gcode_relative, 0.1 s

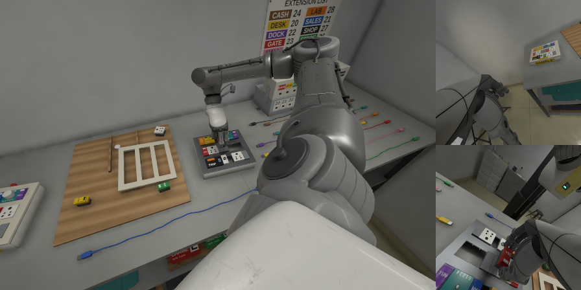R 424 -503 110, 0 0 -100, -76 65 0, 41, tips 14 21 134, 26 78 135, 7 78 135, -11 46 60. L 406 561 310, 0 0 -100, -100 0 0, 104, tips 9 10 133, 25 -112 135, 6 -113 135, -11 -113 131. Base. Head -52 46. Camera 102 -64 641, 42 -55 -72, -79 -61 0

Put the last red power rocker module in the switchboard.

T1 G91 G1 X-5.9 Y-10.5 Z-2.8 A0.2 B-0.1 C1.0 S26.2
